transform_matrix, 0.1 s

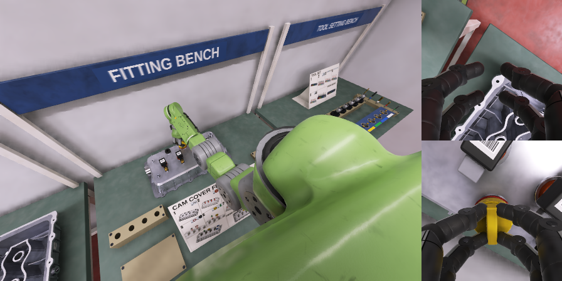R 634 -238 104, 0 -1 -100, -48 87 -1, 6, tips 19 -11 146, 18 11 146, -18 11 146, -18 -11 146. L 152 491 167, 0 0 -100, -41 91 0, 16, tips 18 16 147, 18 -16 147, -18 -16 147, -18 17 147. Base. Head -38 52. Camera 93 -46 814, 49 -38 -78, -61 -79 0
right matrix: -0.875 -0.485 0.001 0.634 -0.485 0.875 -0.006 -0.238 0.002 -0.006 -1.000 0.104; gripper: 0.006; thumb: 0.019 -0.011 0.146; index: 0.018 0.011 0.146; middle: -0.018 0.011 0.146; ring: -0.018 -0.011 0.146
left matrix: -0.911 -0.412 -0.005 0.152 -0.412 0.911 0.001 0.491 0.004 0.003 -1.000 0.167; gripper: 0.016; thumb: 0.018 0.016 0.147; index: 0.018 -0.016 0.147; middle: -0.018 -0.016 0.147; ring: -0.018 0.017 0.147
base: 0.000 0.000 0.000
head: -0.662 0.900

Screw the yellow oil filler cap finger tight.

right matrix: -0.997 -0.079 -0.003 0.635 -0.079 0.997 -0.006 -0.238 0.004 -0.005 -1.000 0.106; gripper: 0.000; thumb: 0.019 0.008 0.137; index: 0.018 -0.015 0.132; middle: -0.018 -0.016 0.131; ring: -0.018 0.016 0.131
left matrix: -0.911 -0.412 -0.004 0.152 -0.412 0.911 0.001 0.491 0.003 0.003 -1.000 0.167; gripper: 0.017; thumb: 0.019 0.016 0.147; index: 0.018 -0.017 0.147
